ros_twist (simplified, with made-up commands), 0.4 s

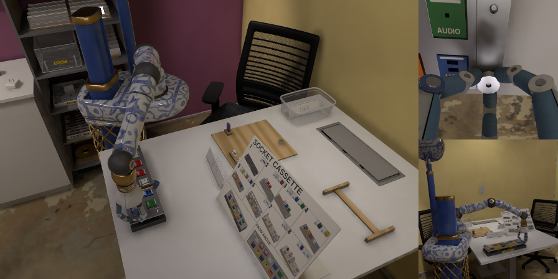R 144 -617 64, 0 0 -100, 3 -100 0, 19, tips 0 -16 145, 15 8 145, -14 11 146. Base. Camera 489 -1253 962, -10 76 -64, 99 11 -2

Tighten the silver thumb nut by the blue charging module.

twist: {linear: {x: 0.002, y: -0.001, z: 0.000}, angular: {x: 0.00, y: -0.01, z: -1.01}}
gripper: {position: 0.004}
thumb: {thumb_x: 0.000, thumb_y: 0.000, thumb_z: 0.000}
index: {index_x: -0.002, index_y: 0.002, index_z: 0.000}
middle: {middle_x: -0.001, middle_y: -0.001, middle_z: 0.000}
cmd_vel: {linear: {x: 0.000, y: 0.000}, angular: {z: 0.000}}
